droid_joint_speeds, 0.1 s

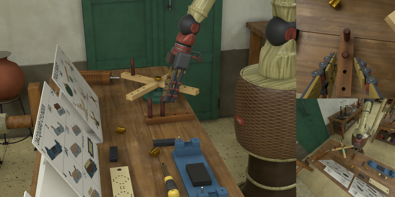R joints -3 -3 36 112 -3 16 6, 539 25 891, 33 0 -95, 0 -100 -1, 38. Torso joints 151. Base. Camera 1078 1466 1536, -28 -88 -39, -95 32 -3

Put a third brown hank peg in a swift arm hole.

[0.00, 0.30, 0.03, -0.23, 0.01, 0.00, -0.10, 0.71, 0.000, 0.000, 0.000, 0.00]
